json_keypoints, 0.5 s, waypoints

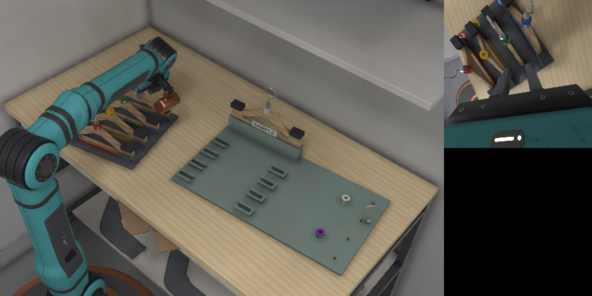R 604 83 180, 17 40 -90, 92 -39 0, 32. Camera -612 -798 1376, 65 32 -69, 46 -89 3
{"arm": {"points": [583.8, 35.5, 288.7, 579.9, 93.5, 180.5, 628.0, 73.2, 180.5]}}

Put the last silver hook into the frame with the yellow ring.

{"arm": {"points": [587.5, -174.3, 294.2, 573.1, -129.6, 180.7, 623.3, -144.0, 180.7]}}
